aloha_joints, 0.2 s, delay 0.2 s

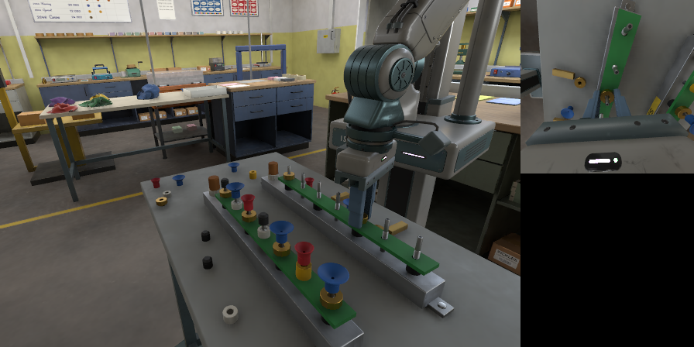R joints -58 46 -45 109 46 45 69, 505 197 68, 0 -1 -100, 99 14 0, 24. Torso joints 530. Base. Camera 887 412 326, -58 -72 -40, -77 64 -4
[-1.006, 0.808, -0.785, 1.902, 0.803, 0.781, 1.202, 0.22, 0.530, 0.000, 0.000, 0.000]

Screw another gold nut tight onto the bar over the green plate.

[-1.008, 0.809, -0.785, 1.900, 0.802, 0.782, 1.210, 0.17, 0.530, 0.000, 0.000, -0.001]
